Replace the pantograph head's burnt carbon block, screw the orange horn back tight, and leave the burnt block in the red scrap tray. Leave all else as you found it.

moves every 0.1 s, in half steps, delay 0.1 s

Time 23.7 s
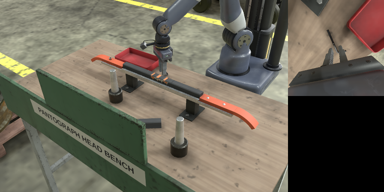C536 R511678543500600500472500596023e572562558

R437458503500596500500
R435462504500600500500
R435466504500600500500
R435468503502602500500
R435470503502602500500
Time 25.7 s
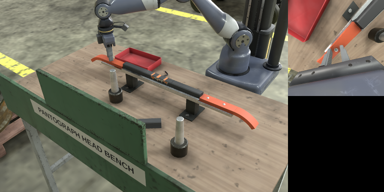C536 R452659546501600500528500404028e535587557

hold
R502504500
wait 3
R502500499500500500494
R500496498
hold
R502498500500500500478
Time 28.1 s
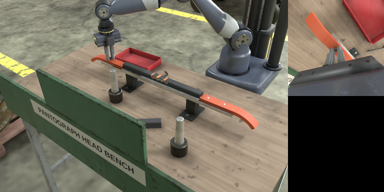C536 R452659546500600500586500552012e535586557

R500498500500388498500
R500498500500390500500
R500498500498388500500
R500498500498388500500
R500498500498390500500
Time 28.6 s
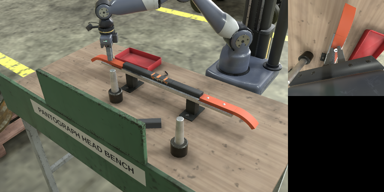C536 R452659546500600500496500600012e535586556

R500498500498390500500
R500498500499390498500
R500498500499390498500
R500498498498388500500
R500498498498390500500
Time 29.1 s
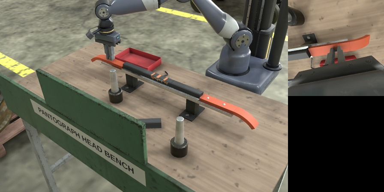C536 R452659546500600500411500546012e535586557

R500498498498388500500
R500498498499388498500
R500498498499388498500
R502498499498390500500
R502498499498390500500
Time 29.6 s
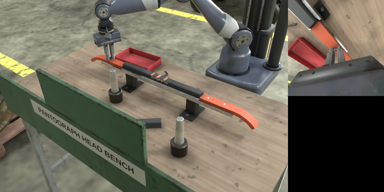C536 R452659546500600500416500445012e535587557

R502498499498388500500
R502498499499394498500
R502498499499436498500
R502498500500478500500
hold
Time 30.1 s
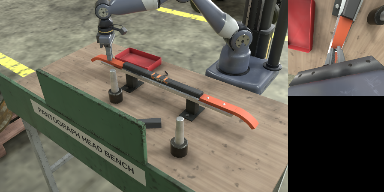C536 R452659546500600500492500400012e535587556

hold
R502498500500502500510
hold
hold
hold
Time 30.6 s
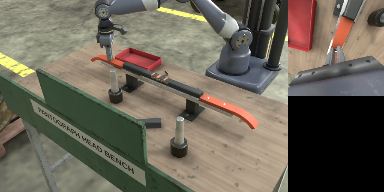C536 R452659546500600500493500400012e535587556

hold
hold
R502498500500508500500
R502498500500548500500
R502498500500592502500
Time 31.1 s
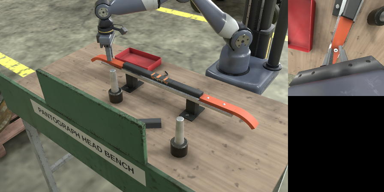C536 R452659546500600500486500401022e535587556

R502498500500614502500
R502498500500618500500
R502500500500618500500
R502500500502618500500
R502498500502618500500
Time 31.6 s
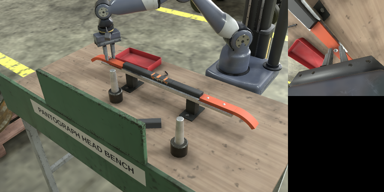C536 R452659546500600500406500465022e535586557

R502498500500618500500
R502498500500618500500
R502498500502616500500
R502498500501616502500
R502498500500616502500
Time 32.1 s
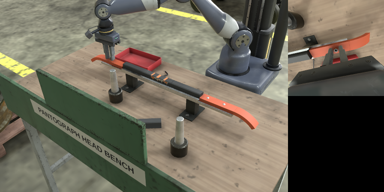C536 R452659546500600500428500569022e535587556

R502498500500618500500
R502500500500618500500
R502500500502618500500
R502498500502616500500
R502498500500616502500
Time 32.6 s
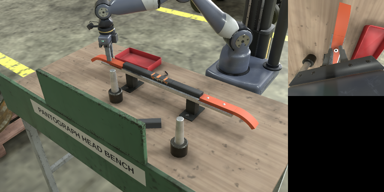C536 R452659546500600500530499595022e535587557

R502498500500618502500
R502498500500620500500
R500498500502618500500
R502498500502616500500
R502498500500616502500
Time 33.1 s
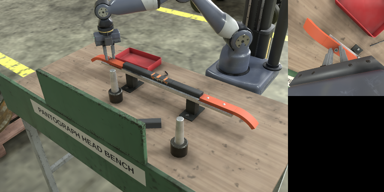C536 R452659546501600500599499514022e535587556

R502498500500618502500
R502498500502618500500
R502500500502618500500
R502500500501612502500
R502498500500582502500
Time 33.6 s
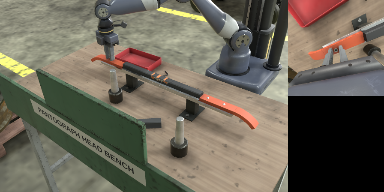C536 R452659546500600500557500418022e535587556

R502498500500548500478
R502498500500520500500
hold
hold
R502498500500492500500
